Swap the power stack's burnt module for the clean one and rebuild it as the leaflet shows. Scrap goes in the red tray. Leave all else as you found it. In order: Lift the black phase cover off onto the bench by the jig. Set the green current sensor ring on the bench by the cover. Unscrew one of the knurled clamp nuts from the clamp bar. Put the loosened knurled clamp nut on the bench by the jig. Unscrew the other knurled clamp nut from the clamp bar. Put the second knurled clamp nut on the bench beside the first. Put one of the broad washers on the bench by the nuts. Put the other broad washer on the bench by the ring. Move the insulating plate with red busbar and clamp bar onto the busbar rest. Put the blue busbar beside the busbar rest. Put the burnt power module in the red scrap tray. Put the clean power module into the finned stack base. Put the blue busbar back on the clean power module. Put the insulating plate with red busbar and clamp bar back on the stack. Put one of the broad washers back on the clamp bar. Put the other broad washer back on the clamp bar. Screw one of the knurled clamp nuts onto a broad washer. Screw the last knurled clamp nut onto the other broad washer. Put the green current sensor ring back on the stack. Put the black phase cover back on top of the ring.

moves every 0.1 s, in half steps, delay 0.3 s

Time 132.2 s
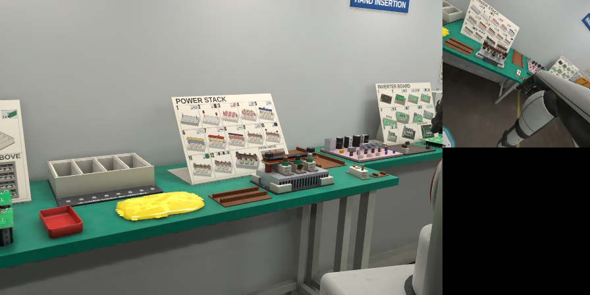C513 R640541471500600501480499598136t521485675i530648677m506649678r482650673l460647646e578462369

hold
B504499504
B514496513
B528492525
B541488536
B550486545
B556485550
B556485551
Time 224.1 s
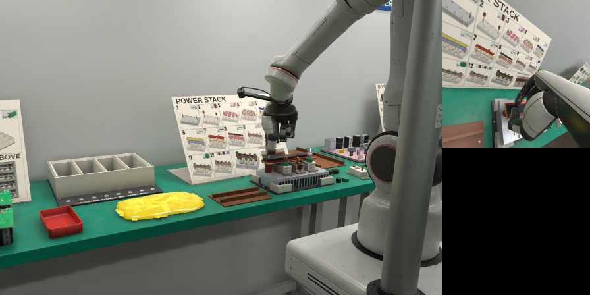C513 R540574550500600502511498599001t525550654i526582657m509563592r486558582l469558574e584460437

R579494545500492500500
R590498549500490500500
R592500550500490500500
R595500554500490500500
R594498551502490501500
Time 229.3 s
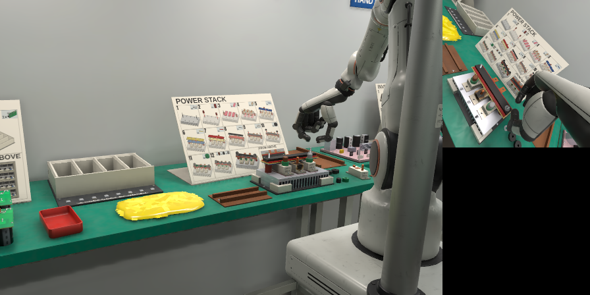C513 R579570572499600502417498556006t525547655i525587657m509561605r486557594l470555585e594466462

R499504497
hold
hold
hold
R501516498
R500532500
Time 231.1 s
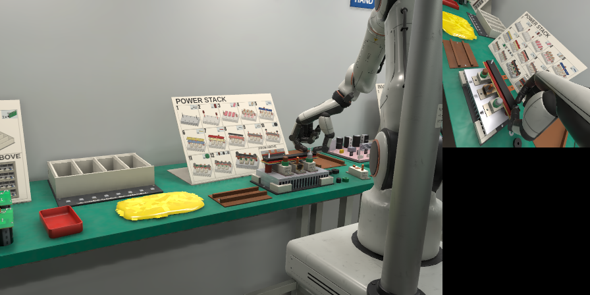C513 R577579571498600501412498547002t524549655i526584657m509561605r486557594l470555585e595469470

Rt501505498i501498499m500500496r500500496l501501496
Rt500504498
Rt500504499i500497499m500500495r500500496l501501496
Rm500500495r500500496l501501496
Rr500500496
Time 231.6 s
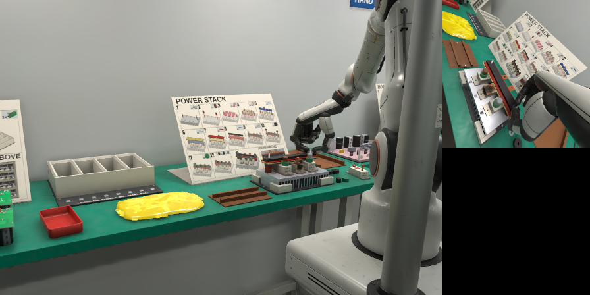C513 R577579571498600501411498547001t524549654i526581656m509562604r486557592l470555583e595469470

Rm500500496r500501496l500501497
Rm500500496r500501496l500501497
R501500498
R501488498m500501497r499502498l500501498
R501474498
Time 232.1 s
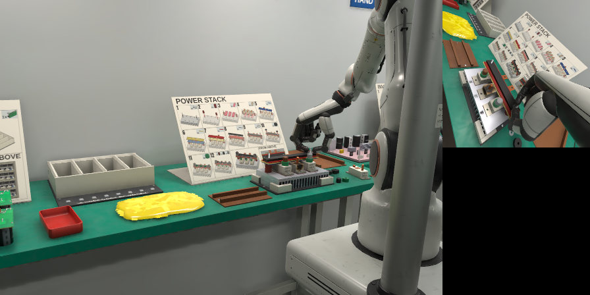C513 R577579571498600501412498547001t524549655i526581656m509562597r486557586l470557577e595469470

R501464498t501502499
R503462499i501498499m500500502r500501501l501499502
R513462499500502500500m500500503r500500502
R528466496500506500500i500498499m500500503r500500502l501499502
R559478494500514500500m500500502r500500502l500499502
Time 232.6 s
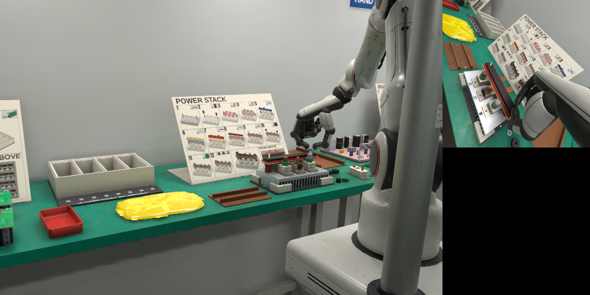C513 R577574571498600501411498546001t524550655i526581657m509563592r486559582l469559574e594468468

R586490490499520502500
R598498488499524502500
R597504490500524500500
R586522490499520497500t500503499i500497499
R570546492499516497500m500500499r500500499l501501499
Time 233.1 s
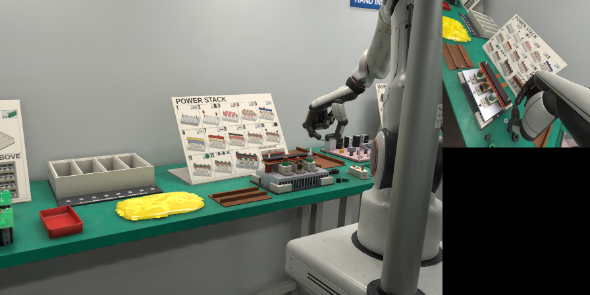C513 R590568570498600501416497555001t525549655i526581657m509562596r486559585l469557577e597466463

R548574494499512497500t500504498i501496498m500500498r500500498l501501498
R528590494501508498500
R514592497r500501498
R505586498m500501499l500500499
R501568498m500501498r500501498l500501499
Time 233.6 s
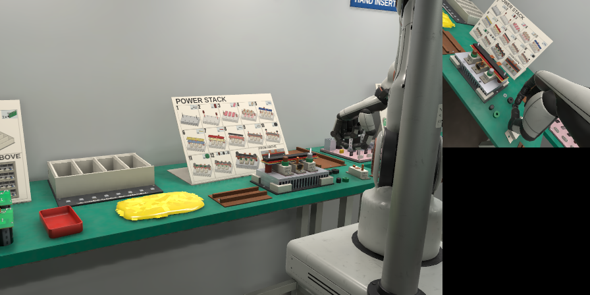C513 R611577568497600501428497569001t524550655i526581657m509562595r486559585l470558577e603468465

R499552497l500501499
R497534497
R497516497
R499506497t500503499
Ri500497499m500500501r499499501l501499501
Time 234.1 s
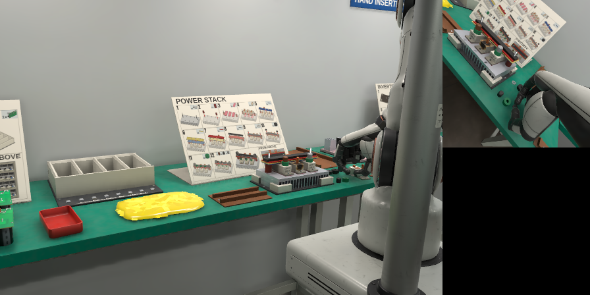C513 R613598568498600501429498570001t524550655i526581657m509563592r486560582l469559575e608473473

Rm500499503r500499502l501499502
Rr500499503l501499502
Rt500502500i500498499r500500501
R498500499t500501500i500499500m500501499r500500499l500500499
Rt500499500i500501500m500501498
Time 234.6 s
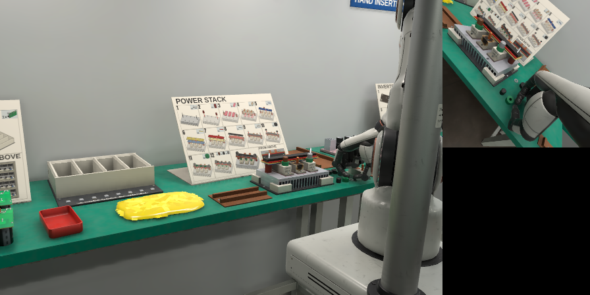C513 R613601568498600502429498570001t524550655i526581657m509563593r486559583l469558575e608474474

Rt500498500
R501500498t500497500i500503500
Rt500497500i499505500m500500503r500499503l500499502
Rm500499508r500499506
Rr500499506l500500502
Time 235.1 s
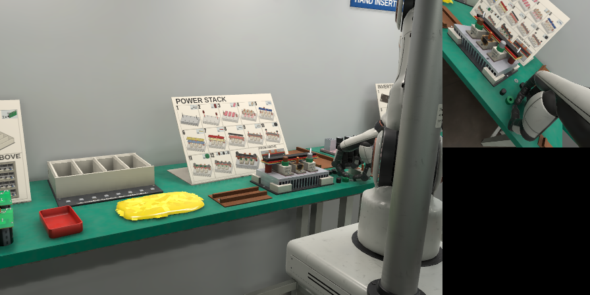C513 R613601568498600502429498570002t524549655i526582657m509563593r486559583l469558575e608474474

R498494499i500503500m500500503r500500503l501500502
R498480499t500494500i499508499m500500503r500500503l501500502
R499460497t500489500i499512499r500500503l500500502
R499436497500502500500t499486502i498512500m499500503l500500502
R496414498t499491501m499500503r500499502l500500502
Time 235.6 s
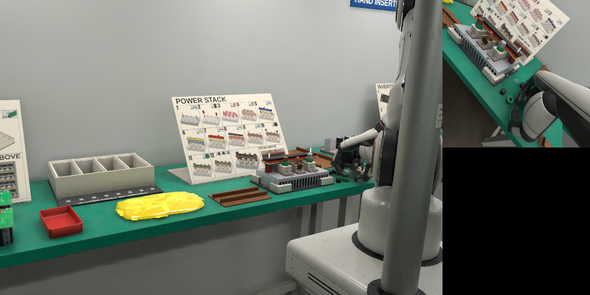C513 R613601568498600502429498570008t524546655i525587657m509562600r486558589l469557578e608474474

R486402498498504499500t500496499m500500503l500500502
R474404496498508499500l500500502
R454422492498514499500t500500499l501500502
R434446488498520499500
R414472489498526499500l501499501
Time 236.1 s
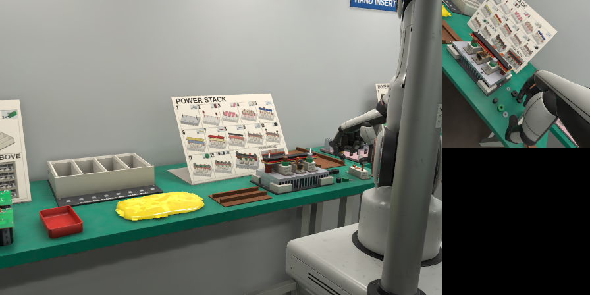C513 R612582568498600502430497571029t523532656i523602657m509562605r486557593l469557582e603468465

R400490485498530499500l500499501
R398498485499530497500l500499501
R398498485499530497500
R409498485501526498500
R424498486500522500500
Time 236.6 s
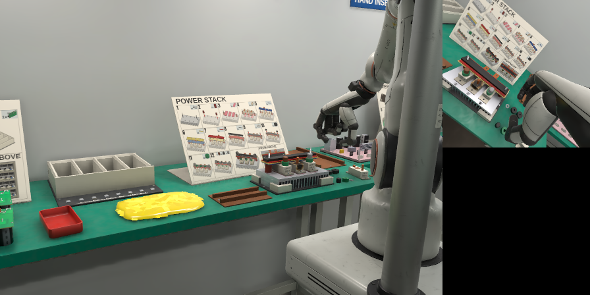C513 R592570565499600500447500585029t523532655i523602657m509562605r486557593l470556584e593462450

R429498489500522500500
R433502490500522500500
R435504491499520502500
R447512492499514502500
R470524494500508500500
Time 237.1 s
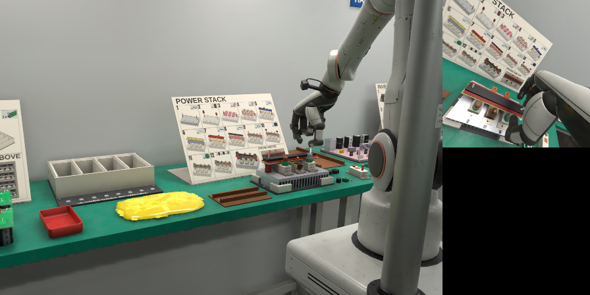C513 R569570561501600499469502595029t523532655i523602657m509562605r486557593l470555584e587460440

R490526498
R498512499
hold
R501498498
hold
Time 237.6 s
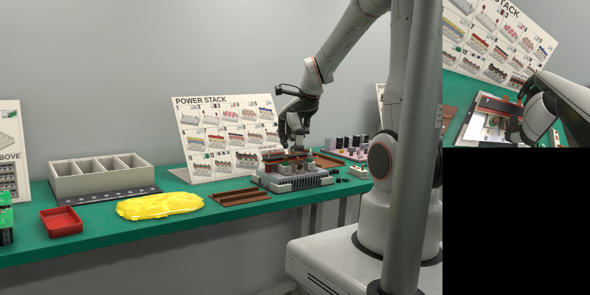C513 R557575560501600498480502598029t523532655i523602657m509562605r486557593l470555584e586460442

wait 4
R502500501
hold
hold
R501498498
hold
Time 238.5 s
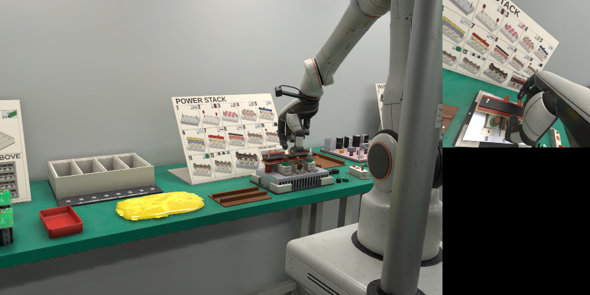C513 R557575560501600498480502598029t523532655i523602657m509562605r486557593l470555584e586460442

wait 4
R501510498500502500500
R501520498
R501524498
R501522498
R501520498
R501518498
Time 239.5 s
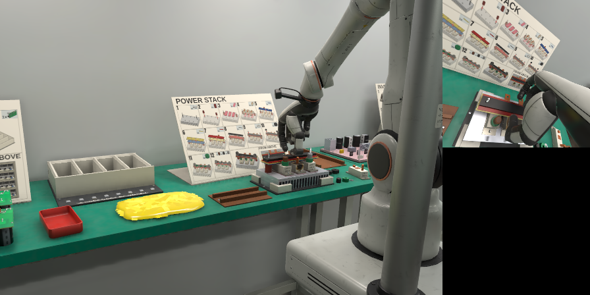C513 R557578560501600498481502598029t523532655i523602657m509562605r486557593l470555584e585461443

R503510499
hold
hold
R500500500i500499500
hold
